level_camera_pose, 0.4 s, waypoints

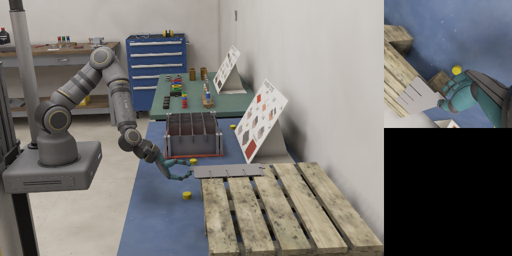R -33 559 1229, 100 0 3, 0 100 0, 18, tips 13 24 105, 20 55 105, 5 54 105. Base. Camera 1444, -1 32 95, 100 3 0
R492640557600500503500600500018t500500500i500500500m500500500 B500500500

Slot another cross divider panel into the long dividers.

R493640557600501503499600500012t500505500i500496500m500495500
